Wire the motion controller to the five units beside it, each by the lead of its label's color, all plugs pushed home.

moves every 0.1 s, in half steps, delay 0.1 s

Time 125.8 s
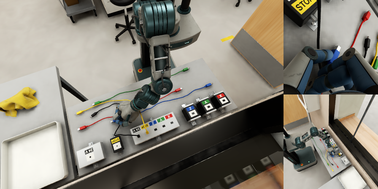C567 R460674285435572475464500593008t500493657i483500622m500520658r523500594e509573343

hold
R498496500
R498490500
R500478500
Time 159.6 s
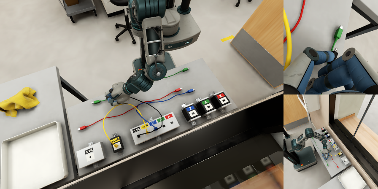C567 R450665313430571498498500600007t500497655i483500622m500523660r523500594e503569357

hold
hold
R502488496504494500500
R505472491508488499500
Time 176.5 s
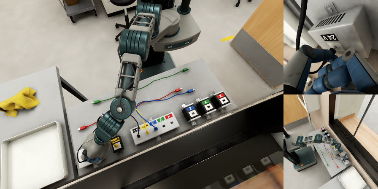C567 R433660241446572456563500422000t500492655i483500622m500508657r523500594e491588332

R500502500t500488497m500508500
Rt500496501m500509500
Rt500500503m500506501
Rt500502504m500503501
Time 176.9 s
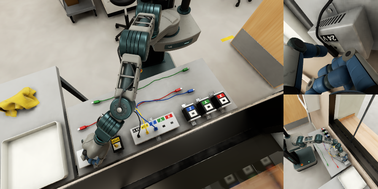C567 R433660241446572456563500422021t500478652i483500622m500517656r523500594e491588332

Rt500501503m500500501
Rt500499502
hold
hold
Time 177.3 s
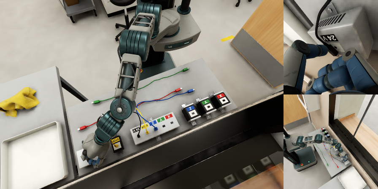C567 R433660241446572456563500422023t500479657i483500622m500521658r523500594e491588332

hold
hold
hold
hold
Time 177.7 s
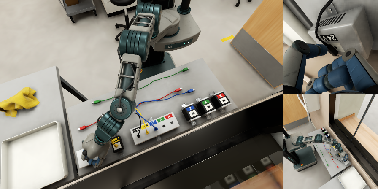C567 R433660241446572456563500422023t500478657i483500622m500520658r523500594e491588332

R500496498
R500492498
R500486500
R500480502
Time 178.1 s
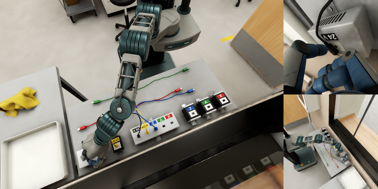C567 R433659241446572456563500422023t500478657i483500622m500520658r523500594e491588332

R502482500
R502486500
R500492500
hold
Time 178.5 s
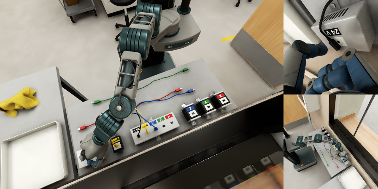C567 R433656241446572456563500423023t500478657i483500622m500520658r523500594e491586332

hold
hold
Rt500510500m500492500
Rm500490499
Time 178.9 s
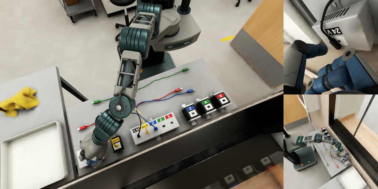C567 R433655241446572456563500422022t500478657i483500622m500520658r523500594e491586333

Rm500489498
Rm500490497
Rm500494498
hold
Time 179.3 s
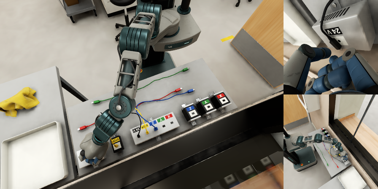C567 R433655241446572456563500422000t500488657i483500622m500507655r523500594e491586332

hold
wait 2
R500504500e496510502
R500508500
R500510500
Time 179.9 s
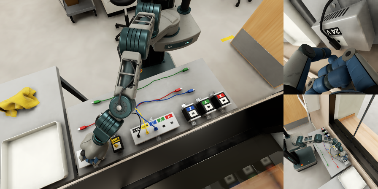C567 R433656241446572456563500422000t500488657i483500622m500506655r523500594e491587333

R502510500
R500510500
R498510500
R500508500
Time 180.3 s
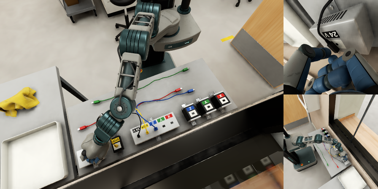C567 R433658241446572456563500422000t500488657i483500622m500506655r523500594e491588332

R502508500
R500506500
R500506500
hold
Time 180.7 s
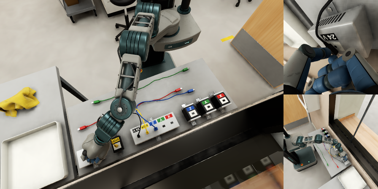C567 R433660241446572456563500422000t500488657i483500622m500506655r523500594e491589332

hold
Rt500501500
hold
hold
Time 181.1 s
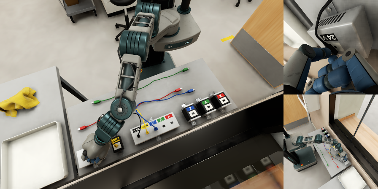C567 R433660241446572456563500422000t500489658i483500622m500506655r523500594e491589332

Rt500501500
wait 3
Rt500499500
hold
hold
R498494502t500499500
R498488502
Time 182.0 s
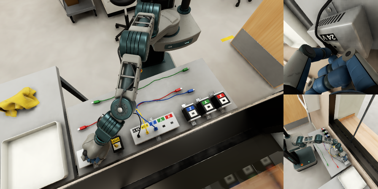C567 R434660241446572456563500423000t500488657i483500622m500506655r523500594e491589332

R496480504496504496500
R497476506491508491500
R495474509484516481500t500501500
R495476509477524472500
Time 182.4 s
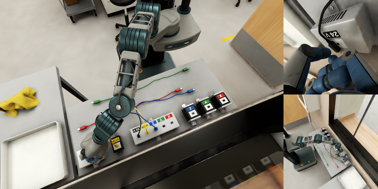C567 R433657242447572455561496421000t500488657i483500622m500506655r523500594e490586334

R493484511470532461500
R491490511465538453500
R491494511463542447500
R493494509465544445500
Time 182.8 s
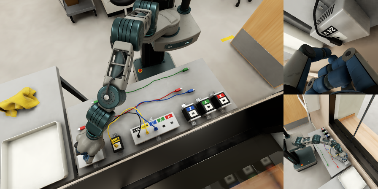C567 R432653244456575451537466414000t500488658i483500622m500506655r523500594e484582339

R493494511467544443500
R491494511469544443500
R489496511471544442500
R491496511472546440500e460504528
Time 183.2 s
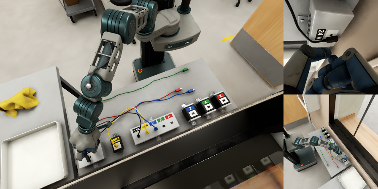C567 R431652246470577444489439421000t500488658i483500622m500506655r523500594e477579345

R491496511476546438500
R493498511478544438500
R493504507480544438500
R495508507482544437500
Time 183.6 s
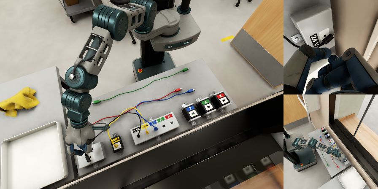C567 R429651247484577438440443445000t500488658i483500622m500506655r523500594e469580350

R494510505484542437500
R496510502486540437500
R496512500491536443500
R498510500494530452500
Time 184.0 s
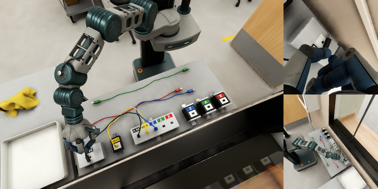C567 R429653248499573432405479478000t500488658i483500622m500506655r523500594e461585352

R500508500497520468500
R498504502498512480500
R500502500499506490500
hold
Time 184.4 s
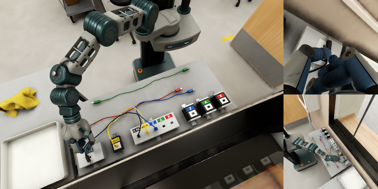C567 R429655248505571430400498491000t500488658i483500622m500506655r523500594e459588352

hold
hold
Rt500490500m500509501
hold
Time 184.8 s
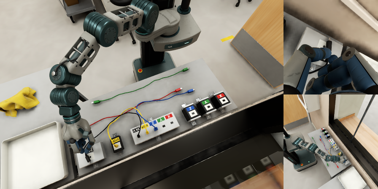C567 R429655248506571430400500492002t500486658i483500622m500508655r523500594e459588352

Rm500510502
Rt500497500m500508502
hold
hold
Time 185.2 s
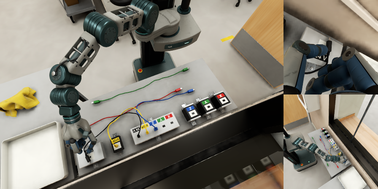C567 R429655248506571430400500492020t500478658i483500622m500518657r523500594e459588352

hold
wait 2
R499506492498498500500
R499514484498494500500
R500520478500494500500
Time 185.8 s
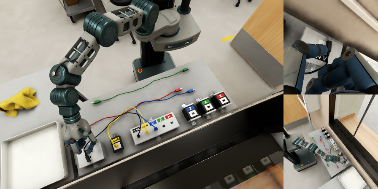C567 R428655248506571430400500491022t500478658i483500622m500520658r523500594e459589351

R502522476500494500500
R502524476
R500524480
R501520484
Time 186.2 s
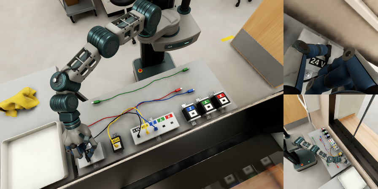C567 R429660243509571430401500487022t500478658i483500622m500520658r523500594e458600347

R503516492
R502510496
R500504500
hold
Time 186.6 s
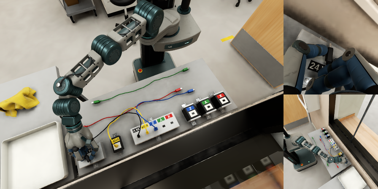C567 R429663241509571430401500487022t500478658i483500622m500520658r523500594e459607345

Re504500496
Rt500499500m500501499
R502502500m500502499
Rt500498500
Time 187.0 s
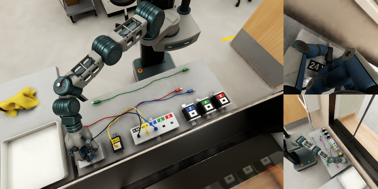C567 R429663241509570430401500487022t500478657i483500622m500520657r523500594e460607344

Rm500501500
R500502500m500492500
Rt500508501m500487496
Rt500517497m500486495
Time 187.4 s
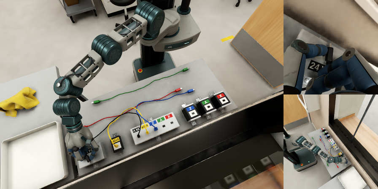C567 R429663241509570430401500487023t500478657i483500622m500520657r523500594e460606344

Rt500516497m500485493
R498504500500500500500m500484492
R498504500m500483490
hold
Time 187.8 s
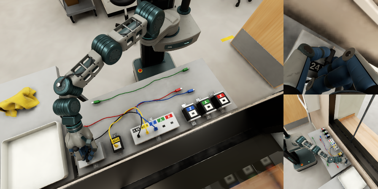C567 R429663241509570429401500487008t500485659i483500622m500512656r523500594e460606344

Rm500485491
Rt500511495
hold
hold
Rt500523487m500482489
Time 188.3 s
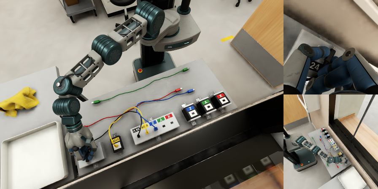C567 R429663241509570429401500487007t500485659i483500622m500511655r523500594e460607344

Rt500525486
hold
Rt500522487m500480487
Rt500520488m500477486
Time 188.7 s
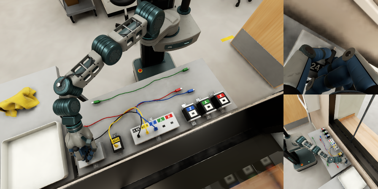C567 R429663241509570429401500487007t500489658i483500622m500515656r523500594e460607344

Rm500476485
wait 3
R498496500
R498490500
R498478498
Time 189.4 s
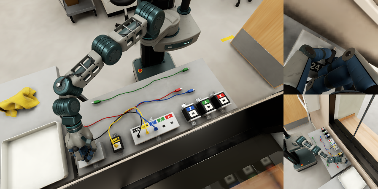C567 R429663241509570430401500487007t500489658i483500622m500515656r523500594e460607344

R500470500
R500466500
R500466500
R500474500e498508500
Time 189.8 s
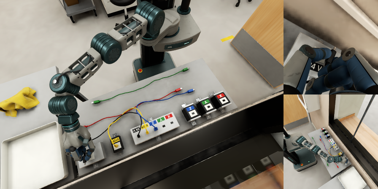C567 R429656241509570429401500487007t500489658i483500622m500515656r523500594e460604344

R502482502e496520498
R500492502
hold
hold
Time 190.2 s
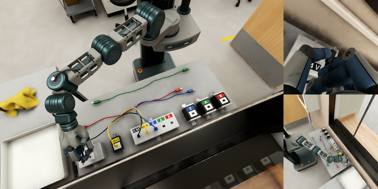C567 R429654241509570430401500487007t500489658i483500622m500515656r523500594e459607344

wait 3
R498498502501496506500
R496496502499490512500
R495494511498480524500
R493492515497472532500e489556515
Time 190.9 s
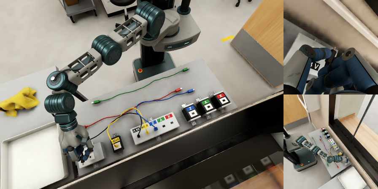C567 R428653242508571430402494482007t500489658i483500622m500515656r523500594e459611345

R496494516497474532500e481530530
R497492516498478526500e485506536
R497492516498482524500e491498529
R499498512500482522500e496500520
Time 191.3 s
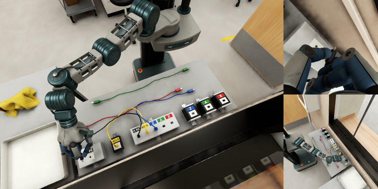C567 R427651245505571430409474467007t500489658i483500622m500515656r523500594e456614349

R499494510498480524500e498498520
R492490519499470536500e496492524
R490488527501458550500e499490534
R493486529501452558500e504488538
